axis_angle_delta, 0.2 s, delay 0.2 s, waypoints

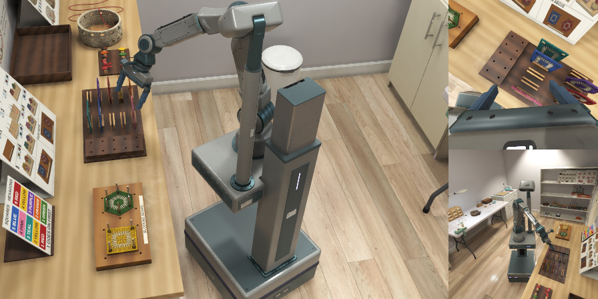R 378 360 152, -1 48 -88, 97 22 11, 110. Base. Camera -1066 977 1458, 56 -42 -71, -56 -82 4

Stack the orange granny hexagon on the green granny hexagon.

position: 10.6 -5.7 0.4; rotation: 0.10 0.72 -0.69 31.3
base: 0.0 0.0 0.0
